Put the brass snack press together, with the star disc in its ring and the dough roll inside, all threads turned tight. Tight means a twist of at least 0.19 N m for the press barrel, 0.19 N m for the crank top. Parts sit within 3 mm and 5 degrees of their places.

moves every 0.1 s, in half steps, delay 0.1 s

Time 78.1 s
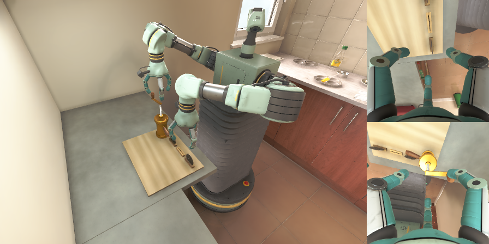C538 R475599435500600500452500588089t500448646i545526646m455526646e469548505 L507626385500600500558500581083t500550646i543475646m456476646e567559350

R502498502500358500500
R502498502500358500500
R502498502500358500500
R502498502500358500500
R502500502500360500500
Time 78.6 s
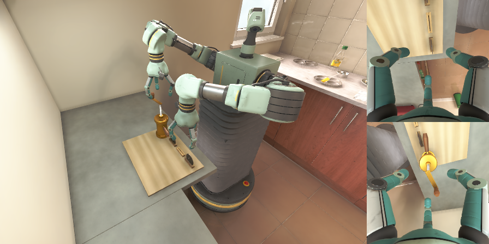C538 R475599435500600500400500501089t500448646i545526646m455526646e470546505 L507626385500600500558500581083t500550646i543475646m456476646e567559350

R502506502500362500500
R502522500498378500500
R502546502498398500500
R500582502500420500500
R500612502500438500500
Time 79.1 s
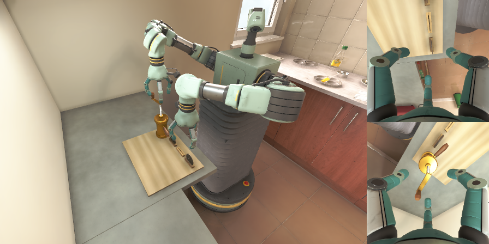C538 R475606435500600500434500425089t500448646i545526646m455526646e469548505 L507626385500600500558500581083t500550646i543475646m456476646e567559350

R502632502500454500500
R502632502500466500500
R504608502500478500500
R502578502500486500500
R502548502
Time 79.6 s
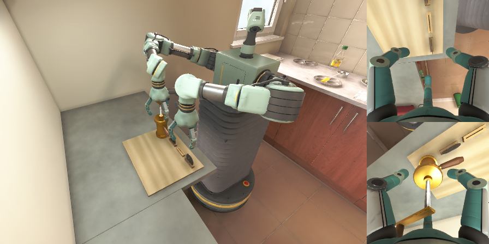C538 R475632435500600501455501411089t500448646i545526646m455526646e463563503 L507626385500600500558500581083t500550646i543475646m456476646e567559350

R502530502498496500500
hold
hold
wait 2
R502498502t500509500i493496500m508495500
R502500502t500512500i489494500m511494500
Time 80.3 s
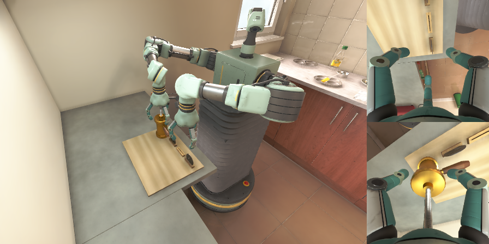C538 R475636435500600500457500410089t500448646i545526646m455526646e463565504 L507626385500600500558500581083t500550646i543475646m456476646e567559350

Rt500511500i489494500m511494500
R502500502t500508499i489494499m511494499
R502506502t500521494i474485491m526484491
R502512502500504500500t500533487i460477480m541476480
R502514502500528500500t500535486i458475477m543475477
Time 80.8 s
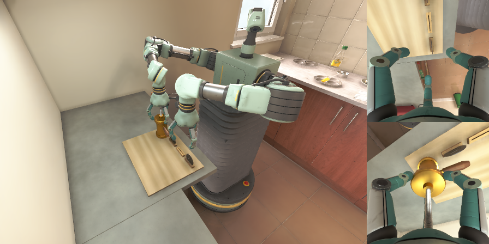C538 R475636435500600500457500410069t500458646i537521646m463522646e463566504 L507626385500600500558500581083t500550646i543475646m456476646e567559350

R502512502502558500500i459476478e494528498
R502512502502594500500e494530496
R502512502502622500500e494532496
R502512502500638500500m541474478e494532498
R502512502500644500500e494534498
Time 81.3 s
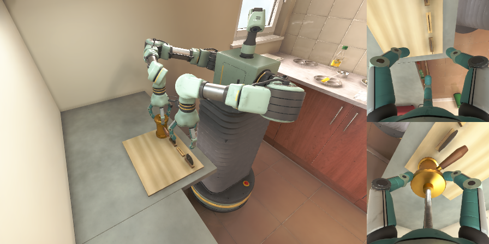C538 R475636435500600500421500439068t500459646i536521646m464522646e462569503 L507626385500600500558500581083t500550646i543475646m456476646e567559350

R502512502500644500500e494536498
R502512502502644500500e494536498
R502512502502644500500e494538498
R502512502502646498500
R502512502502646500500
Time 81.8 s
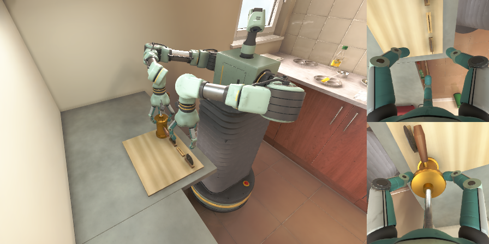C538 R475637434500600500412500548068t500459646i536521646m464522646e461575504 L507626385500600500558500581083t500550646i543475646m456476646e567559350

R502512502502646500500
R502512502502646500500
R502512502500646498500
R502512502500644498500e498546494
R502512502502644498500i458476478m541473478e498550494
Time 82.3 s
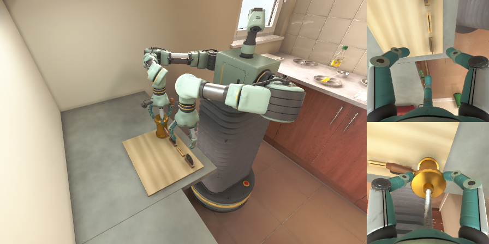C538 R475637434500600499490501600068t500459646i537521646m464522646e460580503 L507626385500600500558500581083t500550646i543475646m456476646e567559350

R502512502502644498500e498550494
R502512502500646498500m541475478e500550494 Le498500500
R502512502500646500500e502550492
R504512502500646498500
R504512502500644498500
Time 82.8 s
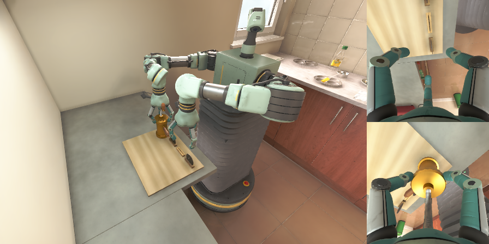C538 R475637434499600500588501548068t500459646i537521646m464523646e460590502 L507626385500600500558500581083t500550646i543475646m456476646e567558349

R504512502500644498500
R502512502500644500500
R502512502500646500500
R502512502500644500500
R502512502500640498500e502526496
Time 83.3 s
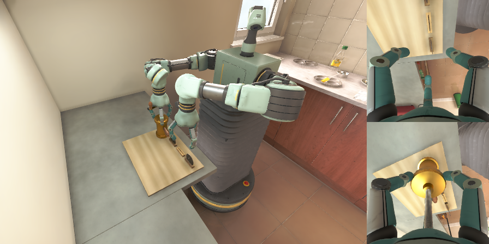C538 R475637435499600500584500446068t500459646i537521646m464522646e461598501 L507626385500600500558500581083t500550646i543475646m456476646e567558349

R502512502500638500500e500514500
R502512502500638500500e502518496
R502512502500640500500e506532490
R502512502500642500500e508540488
R502512502500628500500e506532492
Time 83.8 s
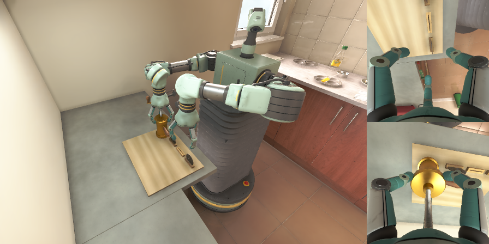C538 R475637435500600500498500400068t500459646i537521646m464522646e462601500 L507626385500600500558500581083t500550646i543475646m456476646e567559350

R502512502500608500500e508536490
R502512502500572500500e508534492
Re508530490
R502510502500514500500
hold
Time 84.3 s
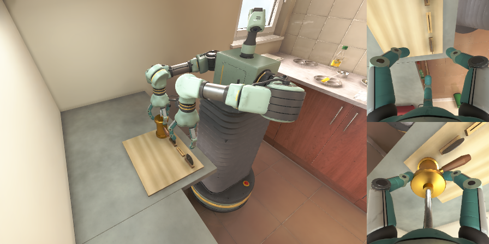C538 R475637435500600500441500419068t500459646i537521646m464522646e463605498 L507626385500600500558500581083t500550646i543475646m456476646e567559350

hold
R502508502t500529490i463479483m536478483
R502506502t500513497i483490496m517490496
R502504502t500499500i500500501m500500501
R502498502t500498500i501501500m499501500
R502478502500498500500t500498500i502501500m498501500
R502450502500492500500t500497500i502502500m497501500e492450498
R502408502500486500500t500492500i507504500m493503500e490412494
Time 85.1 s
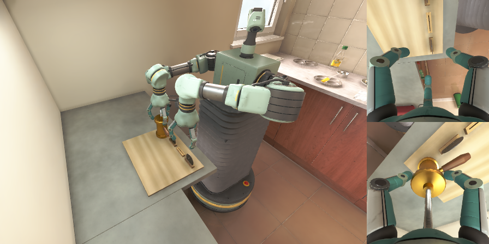C538 R475636435500600500441500420075t500456646i539523646m461524646e462602498 L506626385500600500558500581083t500550646i543475646m456476646e567559350

R502376502500478500500e490376498 Le496502502
R502358502500468500500i504502500m496502500e498362498
R502358500500456500500t500498501
R502380502500442500500
R502408502500426500500
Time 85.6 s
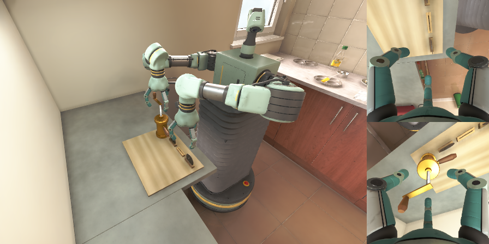C538 R475610435500600500460500408088t500448646i545526646m455527646e462575498 L507626385500600500558500581083t500550646i543475646m456476646e567559350

R502444502500402500500e512426510
R502470502500380500500
R502488502498366500500
R502496502498360498500
R500498502500358500500
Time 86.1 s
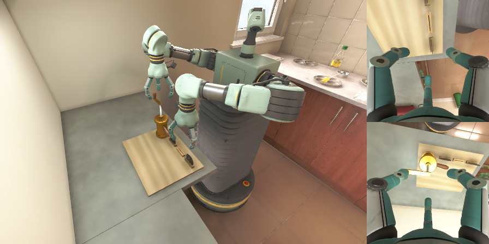C538 R475600435499600500528500404089t500448647i545526646m455527646e464564500 L507626385500600500558500581083t500550646i543475646m456476646e567558350

R500498502500358500500
R502498502500358500500
R504496502498358500500
R502498502498358500500
R502498502498358500500
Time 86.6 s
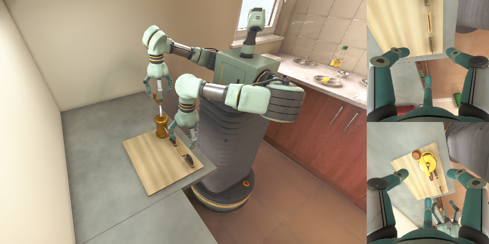C538 R475600435500600500597500478089t500448647i545526646m455527646e465558503 L507626385500600500558500581083t500550646i543475646m456476646e567558350

R502498502500360500500
R502496500500360500500e506486498
R502498500500358500500
R502498502498358500500
R502498502498358500500
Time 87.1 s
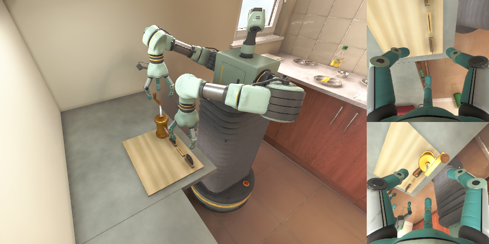C538 R475600435500600500568500573089t500448647i545526646m455527646e467553504 L507626385500600500558500581083t500550646i543475646m456476646e567558350

R502498502498358500500
R502496502498358500500
R502498502500358500500
R502496502498358500500
R502498502500358500500
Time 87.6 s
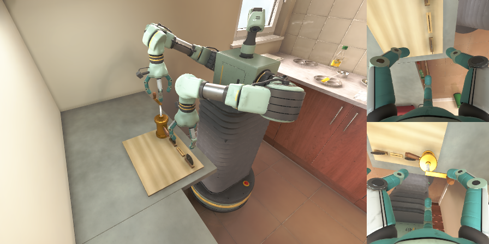C538 R475600435500600500460500591089t500448647i545526646m455527646e468549505 L507626385500600500558500581083t500550646i543475646m456476646e567558350

R502498502498358500500
R502498502500358500500
R502498502498358500500
R502498502500358500500
R502500502498360500500
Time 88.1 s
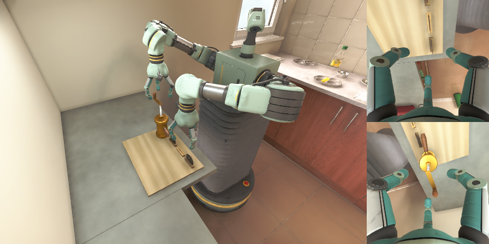C538 R475600435500600500400500510089t500448647i545526646m455527646e470546505 L507626385500600500558500581083t500550646i543475646m456476646e567558350

R502506502498362500500
R502524502498378500500
R502546502500398500500
R502580502500420500500
R500610502500438500500
